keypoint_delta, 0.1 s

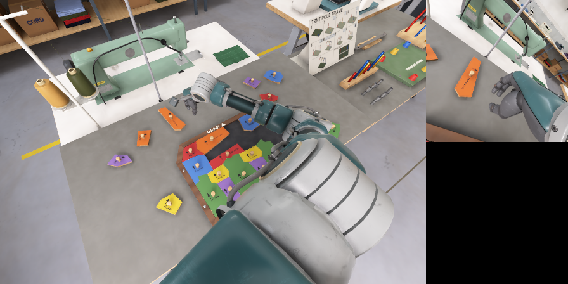R -89 613 524, 1 100 -1, -49 2 87, 22, tips 15 28 125, 24 65 126, 6 65 125, -10 41 66, -21 39 59. Base. Head -44 59. Camera 697, 0 86 51, 100 0 0

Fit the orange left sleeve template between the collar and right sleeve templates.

R446503504503502513490500491t500500500i500500500m500501500r500500500l500500500 B500500500
